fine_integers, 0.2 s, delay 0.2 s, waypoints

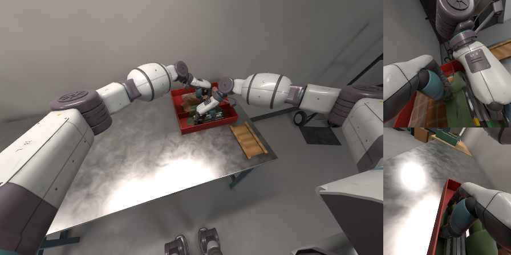R 624 -212 26, -14 2 -99, 13 99 1, 46, tips 23 13 154, 21 104 155, 9 55 93. L 746 -255 83, -17 -16 -97, -14 98 -13, 0, tips 20 -48 151, 25 -66 153, 8 -56 79. Base. Head -14 54. Camera 164 -18 673, 56 -14 -81, -25 -97 0
62353,-21194,2557,-1906,-29914,-221,4609,2264,1258,15356,2122,10354,15473,850,5460,9259,74583,-25493,8302,1937,-29487,2174,0,1992,-4795,15149,2527,-6632,15330,846,-5578,7872,0,0,0,-2502,9512

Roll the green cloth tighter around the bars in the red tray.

61723,-21240,2557,-914,-29620,-219,3405,2162,1976,15350,2221,9451,15473,851,5360,8859,74632,-25487,8220,1949,-29530,2128,0,2484,-7548,13975,3002,-4067,14103,846,-5583,7866,5,-32,-1,-2481,9511
